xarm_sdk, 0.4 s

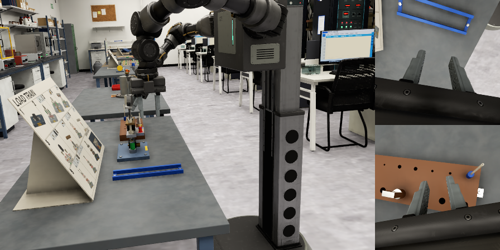R 517 -462 872, 55 16 -82, 28 -96 0, 30. L 500 263 991, 0 0 -100, -100 2 0, 42. Base. Camera 623 1394 1242, -21 -94 -25, -97 23 -5
right.set_servo_cartesian([516.6, -462.3, 871.5, -179.8, -35.1, 16.2])
right.set_gripper_position(236)
left.set_servo_cartesian([499.5, 263.4, 991.0, -179.9, -0.2, -91.4])
left.set_gripper_position(323)
base.move(0.0, 0.0, 0.0)

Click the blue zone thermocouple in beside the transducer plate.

right.set_servo_cartesian([518.3, -528.9, 840.1, -179.9, -35.2, 16.1])
left.set_servo_cartesian([499.5, 263.2, 991.0, -179.9, -0.1, -91.4])
base.move(-0.2, 0.0, 0.0)
